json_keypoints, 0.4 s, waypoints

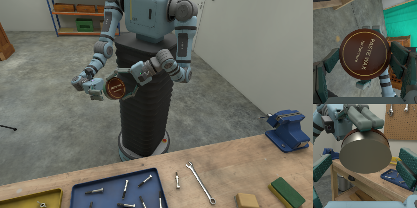R 440 86 204, 2 97 25, 100 -3 4, 120. L 437 109 219, 57 -63 -54, 14 -57 81, 95. Camera 867 504 606, -70 -34 -63, -49 87 8
{"right": {"points": [437.8, -30.0, 173.7, 369.8, 87.9, 201.2, 509.6, 84.2, 206.7]}, "left": {"points": [369.6, 183.9, 283.6, 445.5, 76.2, 265.6, 429.4, 141.5, 172.6]}}

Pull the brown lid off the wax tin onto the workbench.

{"right": {"points": [437.8, -29.6, 174.3, 389.8, 88.0, 202.3, 489.7, 85.3, 206.0]}, "left": {"points": [369.3, 183.9, 283.8, 444.0, 80.9, 259.3, 430.3, 136.7, 179.6]}}
